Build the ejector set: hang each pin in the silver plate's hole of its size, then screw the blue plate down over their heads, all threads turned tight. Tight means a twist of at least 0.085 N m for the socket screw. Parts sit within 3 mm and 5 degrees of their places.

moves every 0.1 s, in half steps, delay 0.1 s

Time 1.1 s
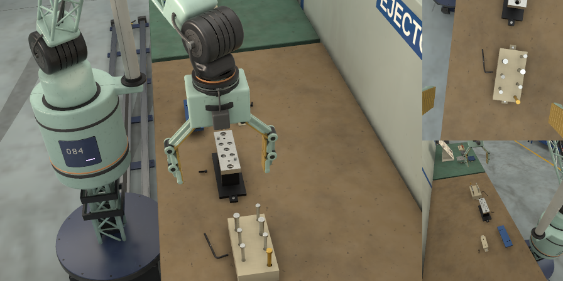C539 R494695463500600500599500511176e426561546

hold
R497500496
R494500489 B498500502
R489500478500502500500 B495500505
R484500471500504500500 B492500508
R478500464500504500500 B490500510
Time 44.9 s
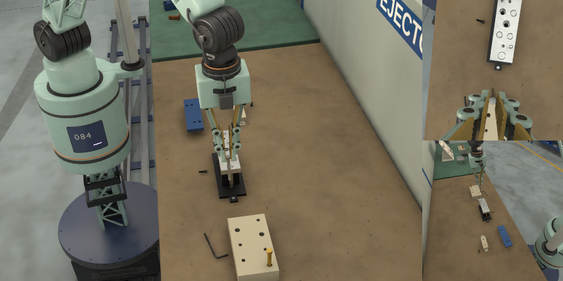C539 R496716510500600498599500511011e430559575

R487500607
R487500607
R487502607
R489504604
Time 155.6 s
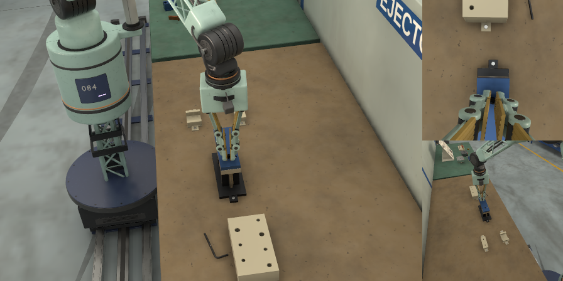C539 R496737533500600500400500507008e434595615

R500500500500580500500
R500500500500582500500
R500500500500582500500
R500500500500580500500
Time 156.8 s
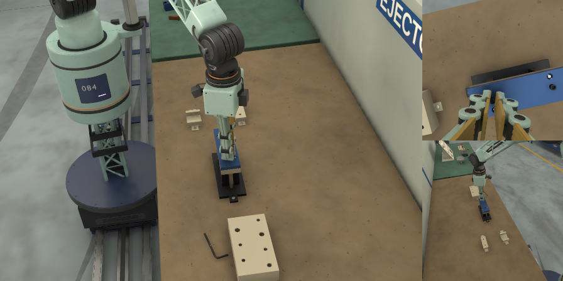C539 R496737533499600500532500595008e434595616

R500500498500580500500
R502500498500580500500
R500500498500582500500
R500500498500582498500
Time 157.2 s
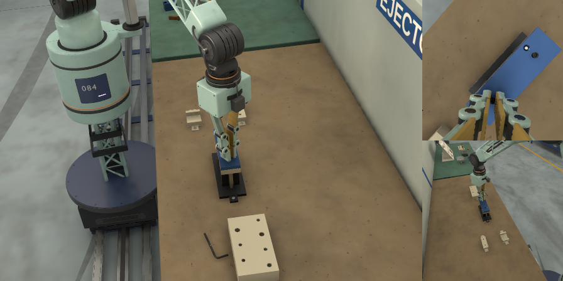C539 R496737533500600500580500560008e434595616

R500498498500580500500
R500498498500582500500
R500498498500582500500
R500498498500582500500
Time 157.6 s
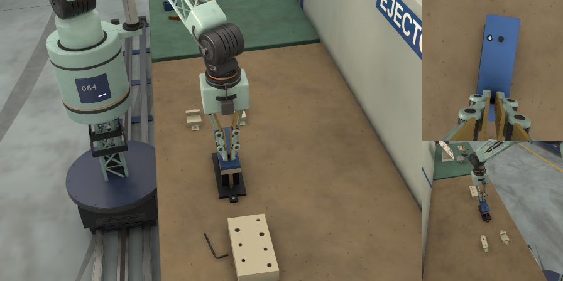C539 R496737533500600500600500503008e434595616

R500498498500582500500
R500498498500580500500
R500498498500580500500
R500498498500582500500
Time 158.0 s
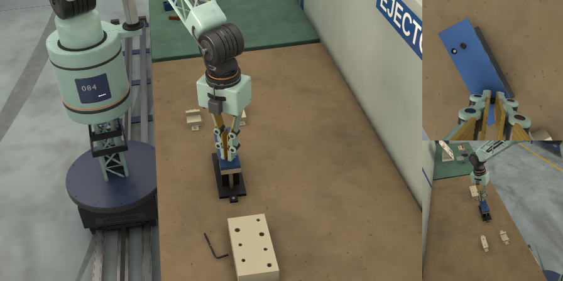C539 R496737533500600500584500445008e434596615

R498498498498582500500
R498498498498580500500
R498498498500580500500
R498498498500582500500
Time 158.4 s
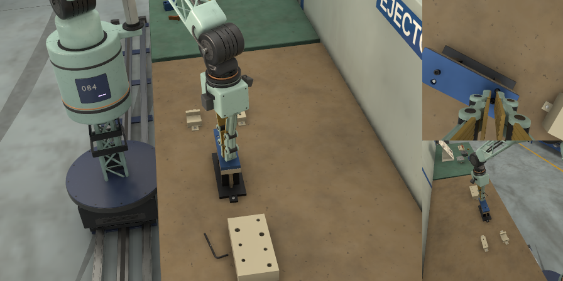C539 R496737533500600500538500407008e434595616

R498498498500582500500
R498498498500582500500
R498498498500580500500
R498498498500580500500
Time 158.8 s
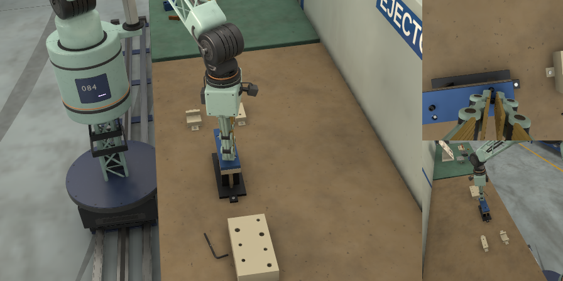C539 R496737533500600500477500403008e434595615

R498498498500576500510
R498498498500548500507
hold
R498498500500502500500
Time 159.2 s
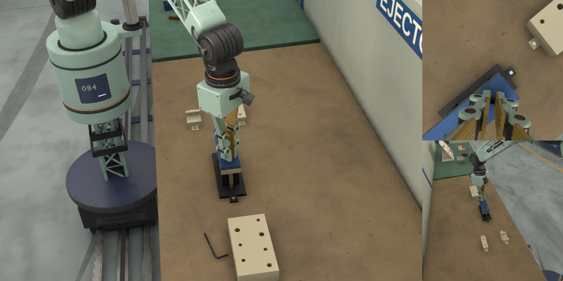C539 R496737533500600500433500426009e434595615

R500500500
hold
hold
hold
R500500500500464500500
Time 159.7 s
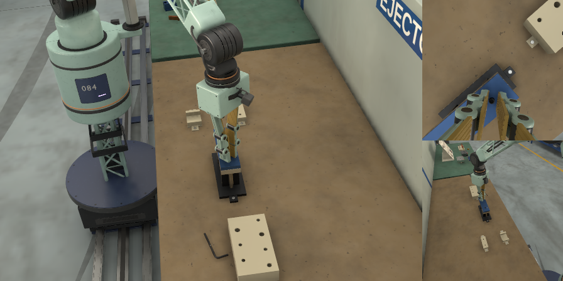C539 R496737533500600500432500426016e434595615

R500500500500430500500
R500500500500416500500
R500500500500416500500
R500500500500416500500
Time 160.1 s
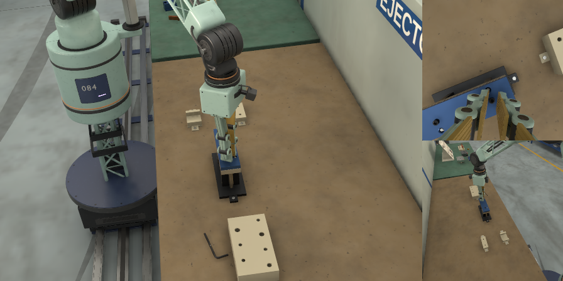C539 R496737533500600500467500405015e434595615

R500500500498416500500
R500500500498418500500
R500500502500418500500
R500500500500416500500
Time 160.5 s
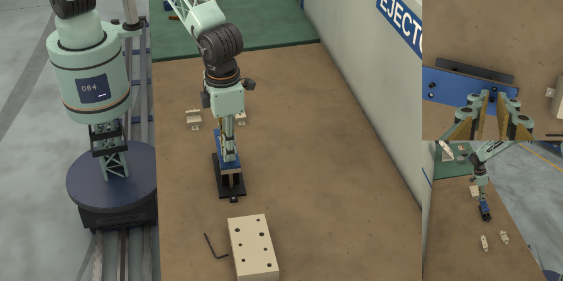C539 R496737533500600500528500404015e434595616

R500500500500416500500
R500500500500416500500
R500500500500416500500
R500500500500418500500
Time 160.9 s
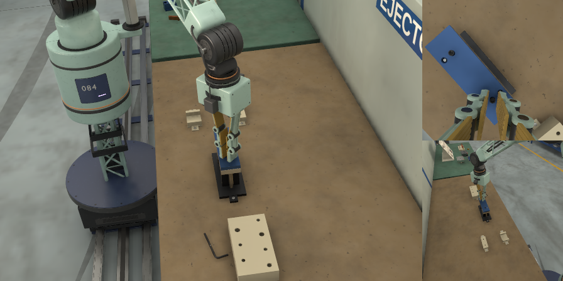C539 R496737533500600500579500439015e434595615

R500500500500418500500
R500500500500416500500
R500500500498416500500
R500500500498416500500
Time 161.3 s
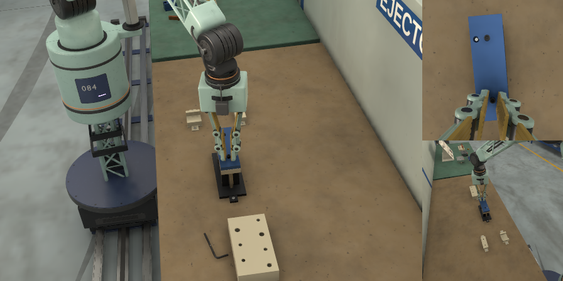C539 R496737533500600500600500497015e434595615

R500500500500416500500
R500500500500416502500
R500500500500418500500
R502500500500418500500
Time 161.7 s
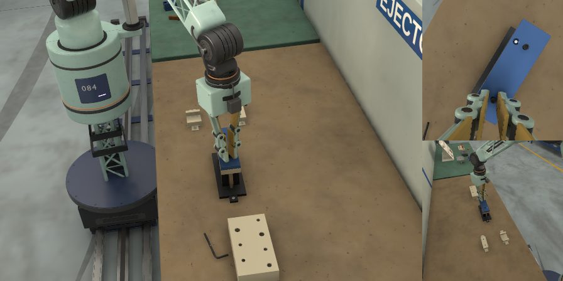C539 R496737533500600500583500556015e434595615

R500500500500416500500
R500500500500416500500
R500500500500416500500
R500500500500416500500
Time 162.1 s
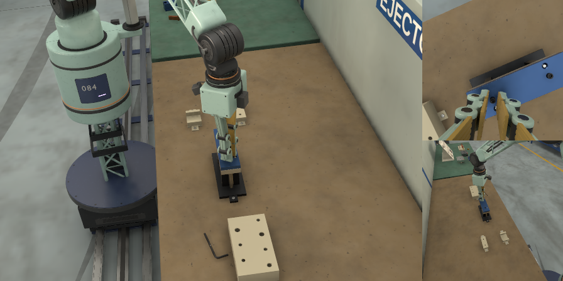C539 R496737533500600500535500594015e434596615

R500500500500416500500
R500500500498418500500
R500500500500418500500
R500500502500416500500
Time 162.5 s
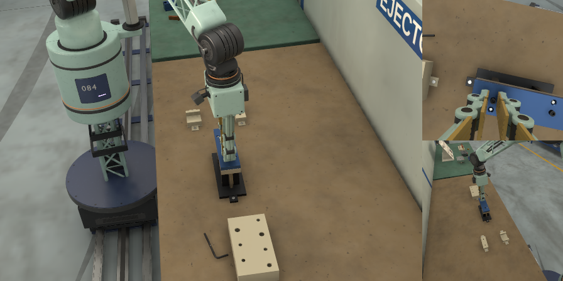C539 R496737533500600500474500596015e434595615

R500500500500416500500
R500500500500416500500
R500500500500416500500
R500500500500418500500
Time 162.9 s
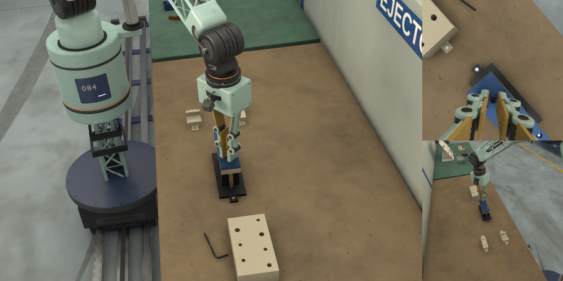C539 R496737533500600500422500562015e434596615

R500500500500424500500
R500500500500452500500
R500500500500482500500
hold
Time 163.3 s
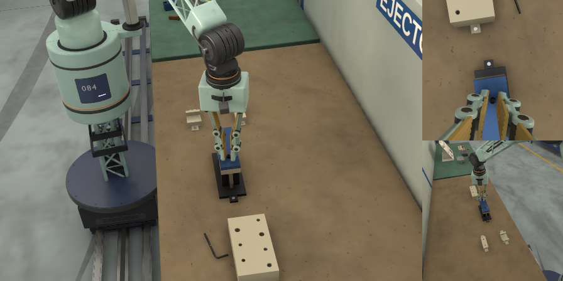C539 R496737533500600500401500516015e434596615

R500500500500500500485
hold
R500500500
hold
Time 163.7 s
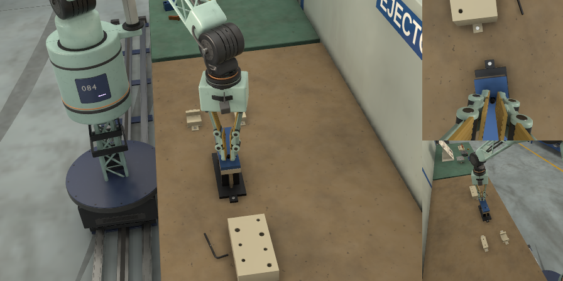C539 R496737533500600500401500514009e434596615

hold
hold
R500500500500536500500
R500500500500570500500
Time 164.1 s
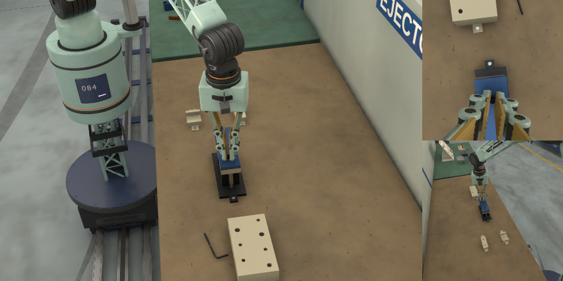C539 R496737533500600500401500514008e434596615

R500500500500584500500
R500500500500582500500
R500500500500582500500
R500500500500584500500
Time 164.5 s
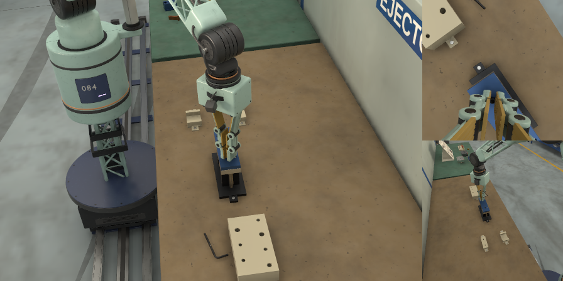C539 R496737533500600500424500565008e434595615

R502500500500584500500
R502500500500584500500
R502500500500584500500
R500500498500582498500
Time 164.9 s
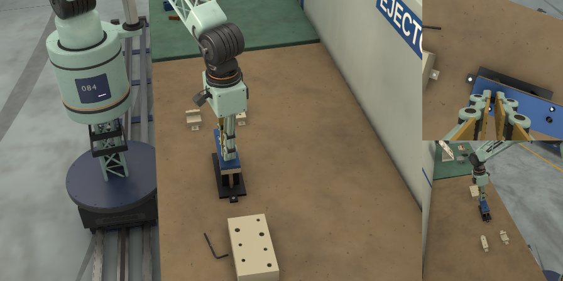C539 R496737533500600500477500597008e434596615

R500500498500582498500
R502500498500584500500
R502500500500584500500
R502500500500584500500
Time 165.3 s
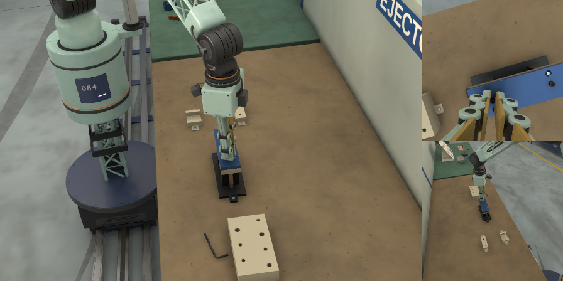C539 R496737533500600500537500593008e434595615

R502500498500584498500
R502500498500584500500
R502500498500582500500
R502500498500582500500
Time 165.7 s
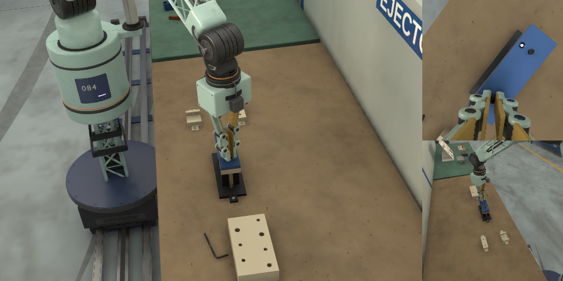C539 R496737533500600500585500553008e434596615

R500500498500584498500
R500500498500584498500
R500500498500584500500
R502500498500584500500
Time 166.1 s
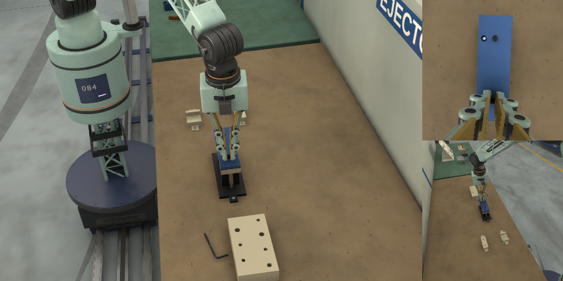C539 R496737533500600500600500494008e434595615

R502500498500582500500
R500500498498582500500
R500500498500584500500
R500500498500584500500
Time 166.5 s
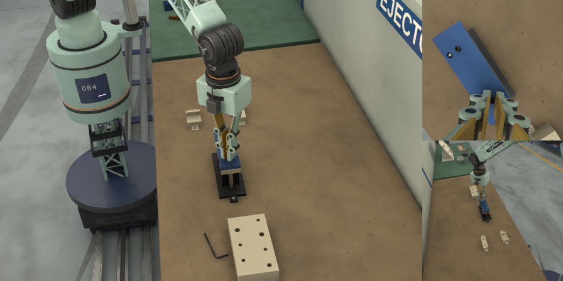C539 R496737533500600500577500437008e434596615

R500500498500584500500
R500500498500582500500
R500500498500582500500
R500500498500584500500
